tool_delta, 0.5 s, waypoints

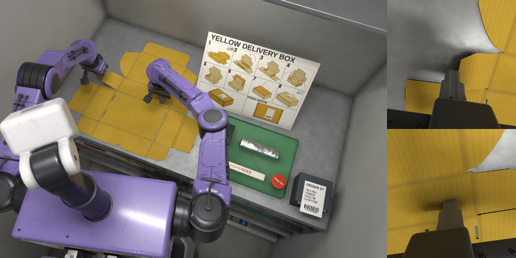R -95 1171 682, 0 100 0, 93 0 -36, 0. L -358 1142 780, 5 98 17, 93 1 -36, 0. Base. Camera 1186, 3 91 42, 100 -3 0

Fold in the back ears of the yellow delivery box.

R500500508500500500500 L509571464499499500500 B500500500
